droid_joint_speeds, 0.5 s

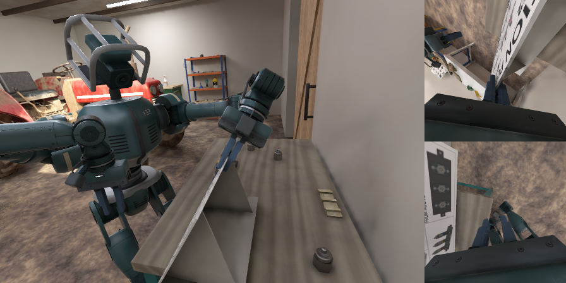R joints 124 52 -109 131 -69 83 -70, 323 -177 172, 0 0 -100, -57 -82 0, 25. L joints 94 20 -70 63 -61 88 -6, 540 12 280, -14 -65 -75, 77 41 -50, 3. Torso joints 375. Base. Camera 827 -284 495, -68 64 -35, 70 70 -9

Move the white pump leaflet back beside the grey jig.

[0.00, 0.00, 0.00, 0.00, 0.00, 0.00, 0.00, 0.77, 0.02, -0.04, 0.00, -0.19, -0.02, 0.08, -0.14, 1.00, 0.000, 0.000, 0.000, 0.000]
